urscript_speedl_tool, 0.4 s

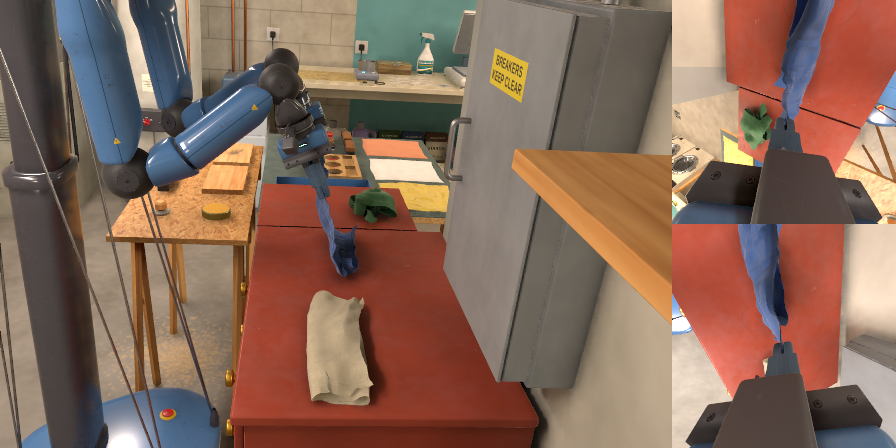R 0 421 1128, 41 91 3, 91 -41 7, 2. L -13 422 1336, 40 91 3, -91 41 -6, 2. Base. Camera 1530, 2 40 92, 100 -6 0

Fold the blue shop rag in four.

speedl(in_tool([-0.015, 0.101, -0.123, -0.44, 0.00, 0.04]), a=5) # right
rq_move(255) # right
speedl(in_tool([0.013, -0.107, -0.119, 0.43, 0.00, 0.03]), a=5) # left
rq_move(255) # left
set_base([0.000, 0.000, 0.000])
